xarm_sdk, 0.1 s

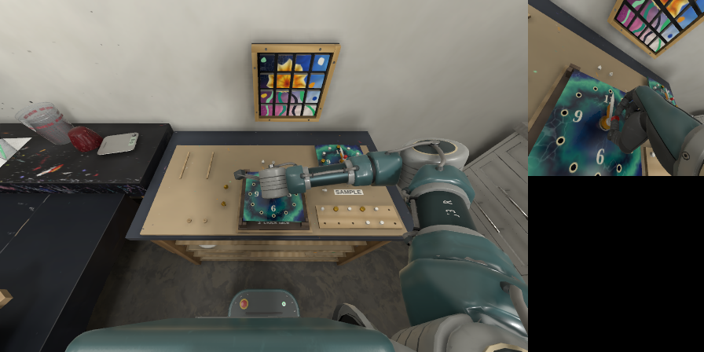R 476 -39 892, 0 1 -100, 96 -26 0, 2, tips 18 34 106, 18 58 108, 7 45 63, -10 43 55, -22 42 50. Base. Head 0 54. Camera 126 -3 1455, 59 0 -81, 0 -100 0
arm.set_servo_cartesian([475.6, -39.3, 892.2, -179.8, -0.3, 74.7])
arm.set_gripper_position(22)
arm.move_thumb(18.1, 33.8, 105.8)
arm.move_index(18.4, 57.7, 107.5)
arm.move_middle(6.6, 44.9, 62.9)
arm.move_ring(-10.3, 42.8, 55.5)
arm.move_little(-22.1, 42.0, 50.4)
base.move(0.0, 0.0, 0.0)
head.move(-0.1, 53.9)

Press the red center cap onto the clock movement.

arm.set_servo_cartesian([475.6, -38.8, 889.8, -179.7, -0.1, 74.6])
arm.set_gripper_position(5)
arm.move_thumb(18.4, 42.7, 102.1)
arm.move_index(20.2, 48.1, 102.3)
arm.move_middle(6.6, 44.9, 62.8)
arm.move_ring(-10.4, 43.1, 55.1)
arm.move_little(-21.5, 41.5, 50.8)
base.move(0.1, 0.1, 0.0)
